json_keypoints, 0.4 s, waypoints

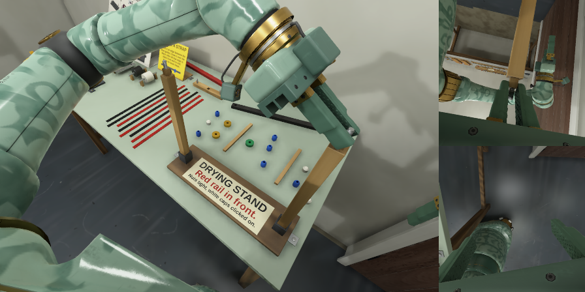R 435 -327 939, 0 1 -100, 0 -100 -1, 110. L 360 -37 1159, -22 -82 -52, 96 -27 1, 11. Base. Head 24 50. Camera 152 32 1328, 58 26 -77, 41 -91 0
{"right": {"points": [435.0, -327.3, 1059.0, 434.6, -261.6, 939.4, 435.1, -391.6, 938.7]}, "left": {"points": [386.4, 61.7, 1221.9, 374.6, -41.2, 1159.3, 344.5, -32.8, 1159.0]}, "base": [0.0, 0.0, 0.000], "head": [0.425, 0.877]}

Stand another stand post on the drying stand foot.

{"right": {"points": [435.2, -327.2, 1058.8, 434.8, -261.6, 939.1, 435.2, -391.5, 938.4]}, "left": {"points": [386.6, 61.7, 1195.1, 369.3, -39.5, 1132.2, 350.0, -34.2, 1132.1]}, "base": [0.0, 0.1, 0.000]}
